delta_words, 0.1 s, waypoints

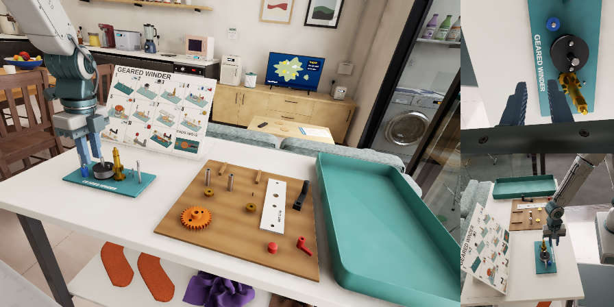R -326 302 503, 0 100 0, 25 0 97, 24. Camera 406, 4 46 89, 100 -10 0

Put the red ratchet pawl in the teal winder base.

R right 79 up 7 near 51 cw 4 open 5
